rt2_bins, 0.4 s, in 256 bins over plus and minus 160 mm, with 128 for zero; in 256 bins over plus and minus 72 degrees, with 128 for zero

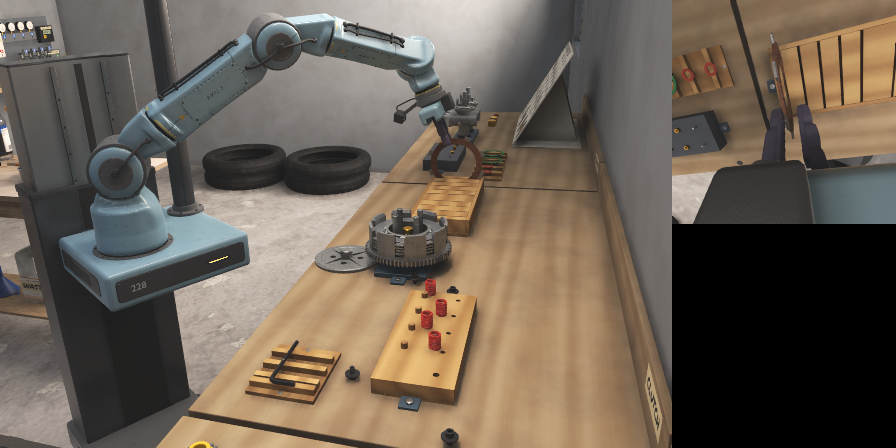R 382 644 131, 32 20 -92, 53 -85 0, 14. Base. Camera 1305 -438 460, -73 59 -35, 64 77 -5

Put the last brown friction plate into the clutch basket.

0 128 128 128 128 128 128 255 128 128 128
